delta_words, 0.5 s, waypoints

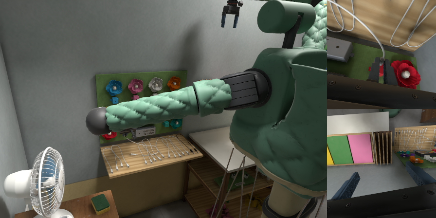R 444 23 1576, 0 100 0, -83 0 -56, 110. L -235 774 1359, -28 78 55, -90 0 -45, 10. Base. Camera 906, 2 38 92, 100 -5 0

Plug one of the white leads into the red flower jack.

R right 1 tipaway 0 L left 2 away 4 cw 2 close 10 B500500500
